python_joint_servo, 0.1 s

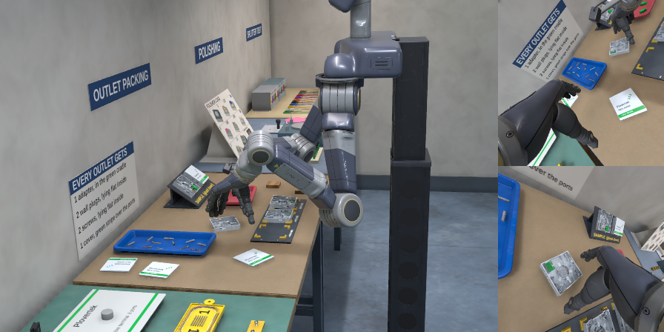R joints -11 35 -58 81 -8 -108 97, 438 26 63, 0 -1 -100, 80 -60 0, 96, tips 15 -12 123, 24 106 124, 7 107 125, -10 40 66, -21 39 59. L joints 87 23 -43 113 54 -107 -47, 354 360 164, 0 0 -100, -87 50 0, 96, tips 15 12 123, 21 -106 124, 4 -106 125, -13 -107 122, -28 -104 102. Torso joints 632. Base. Camera -10 1887 756, 20 -94 -28, -98 -19 -4
right.servo_j([-0.198, 0.611, -1.009, 1.418, -0.140, -1.892, 1.692])
right.gripper.move(0.096)
right.move_thumb(0.015, -0.012, 0.123)
right.move_index(0.024, 0.106, 0.124)
right.move_middle(0.007, 0.107, 0.125)
right.move_ring(-0.010, 0.040, 0.066)
right.move_little(-0.021, 0.039, 0.059)
left.servo_j([1.513, 0.397, -0.752, 1.980, 0.942, -1.863, -0.812])
left.gripper.move(0.096)
left.move_thumb(0.015, 0.012, 0.123)
left.move_index(0.021, -0.106, 0.124)
left.move_middle(0.004, -0.106, 0.125)
left.move_ring(-0.013, -0.107, 0.122)
left.move_little(-0.028, -0.104, 0.102)
torso.move(0.632)
base.move(0.000, 0.000, 0.000)

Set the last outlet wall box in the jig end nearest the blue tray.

right.servo_j([-0.385, 0.740, -0.835, 1.148, -0.069, -1.977, 1.960])
right.move_thumb(0.015, -0.011, 0.124)
right.move_ring(-0.010, 0.040, 0.065)
left.servo_j([1.514, 0.396, -0.752, 1.980, 0.942, -1.864, -0.813])
